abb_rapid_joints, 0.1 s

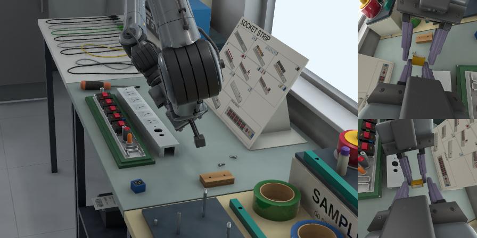R joints 2 54 -73 114 3 -12 -18, 238 -70 118, 35 71 -61, 87 0 50, 50. L joints 40 32 -123 105 28 -26 1, 245 -45 105, 35 -71 -61, -87 0 -50, 29. Torso joints 638. Base. Camera -280 -1317 786, 33 83 -44, 94 -34 5
T_ROB_R: MoveAbsJ [1.7,54.3,-73.2,114.0,3.2,-11.8,-17.7], vmax, fine, tool0;
T_ROB_R: g_MoveTo 50.1;
T_ROB_L: MoveAbsJ [40.1,31.7,-122.8,105.4,27.8,-26.4,1.4], vmax, fine, tool0;
T_ROB_L: g_MoveTo 28.5;
Set_torso [637.8];
Set_base [0.0,0.0,0.0];

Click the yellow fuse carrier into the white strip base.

T_ROB_R: MoveAbsJ [1.7,54.1,-73.2,113.8,3.2,-11.7,-17.7], vmax, fine, tool0;
T_ROB_R: g_MoveTo 10.1;
T_ROB_L: MoveAbsJ [40.1,31.6,-122.8,105.4,27.7,-26.5,1.5], vmax, fine, tool0;
T_ROB_L: g_MoveTo 0.0;
